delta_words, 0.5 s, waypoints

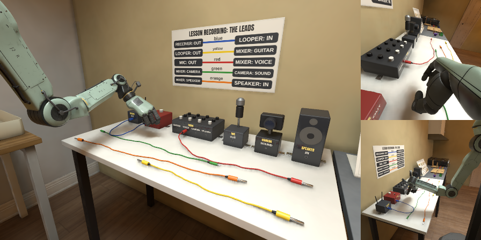R -145 303 927, 26 91 31, 72 3 -69, 21, tips 22 28 129, 23 84 130, 8 52 89, -13 49 80. Base. Camera 375, 0 30 96, 100 1 0

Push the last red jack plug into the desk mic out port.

R right 0 tipaway 0 open 1t500499500i500500500m500500500r500500500 B500500471
